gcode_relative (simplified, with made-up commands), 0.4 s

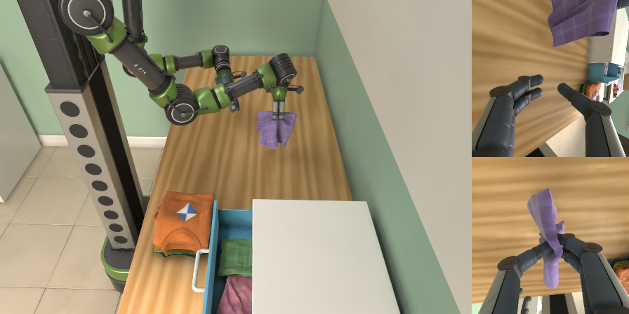R 578 10 971, 0 -5 -100, 0 -100 5, 0, tips 0 -5 141, 12 8 145, -12 9 145. L 414 103 943, 29 -62 -73, -7 -78 63, 22, tips 0 20 146, 12 -19 147, -12 -19 146. Base. Camera 470 -1089 1765, -3 74 -67, 100 3 -1

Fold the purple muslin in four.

T1 G91 G1 X0.0 Y-0.4 Z36.7
T2 G91 G1 X-0.1 Y0.3 Z36.5 A0.0 B0.0 C0.0 S22.6
